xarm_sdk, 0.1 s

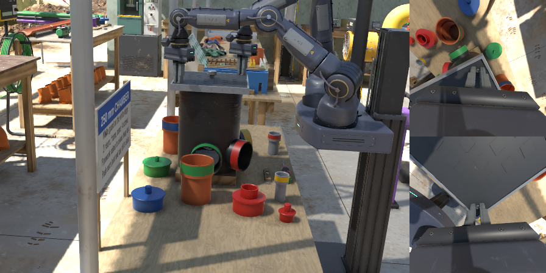R 407 -120 1071, 0 0 -100, 80 -60 0, 9. L 646 113 1071, 0 0 -100, 83 -56 0, 9. Base. Camera 467 1897 1420, 4 -95 -30, -100 -5 4
right.set_servo_cartesian([406.8, -120.1, 1071.0, -179.8, 0.0, 53.5])
right.set_gripper_position(72)
left.set_servo_cartesian([646.0, 113.4, 1071.0, -179.9, -0.1, 56.3])
left.set_gripper_position(73)
base.move(0.0, 0.0, 0.0)

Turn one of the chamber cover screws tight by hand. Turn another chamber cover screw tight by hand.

right.set_servo_cartesian([407.9, -119.9, 1070.4, -179.8, 0.1, 28.0])
right.set_gripper_position(3)
left.set_servo_cartesian([645.5, 112.9, 1071.3, -179.9, 0.0, 28.3])
left.set_gripper_position(1)
base.move(0.1, 0.1, 0.0)
